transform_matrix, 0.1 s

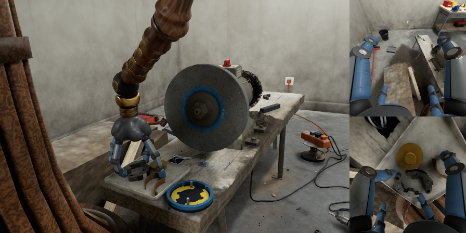R 280 -246 24, 1 0 -100, -89 46 0, 88, tips 0 -54 178, 116 0 177, -1 54 178, -116 0 177. L 642 195 725, 66 -56 -50, -13 -74 66, 195, tips 0 110 179, 110 0 179, 0 -110 179, -110 0 179. Base. Camera -519 -509 451, 94 14 -30, 13 -99 -6
right matrix: -0.464 -0.886 0.007 0.280 -0.886 0.464 0.002 -0.246 -0.005 -0.005 -1.000 0.024; gripper: 0.088; thumb: 0.000 -0.054 0.178; index: 0.116 0.000 0.177; middle: -0.001 0.054 0.178; ring: -0.116 0.000 0.177
left matrix: 0.737 -0.130 0.663 0.642 0.373 -0.739 -0.560 0.195 0.563 0.660 -0.497 0.725; gripper: 0.195; thumb: 0.000 0.110 0.179; index: 0.110 0.000 0.179; middle: 0.000 -0.110 0.179; ring: -0.110 0.000 0.179
base: 0.000 0.000 0.000

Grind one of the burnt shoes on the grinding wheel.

right matrix: -0.465 -0.886 0.006 0.280 -0.886 0.465 0.000 -0.246 -0.003 -0.005 -1.000 0.024; thumb: 0.000 -0.056 0.178; middle: -0.001 0.055 0.178; ring: -0.115 0.000 0.177
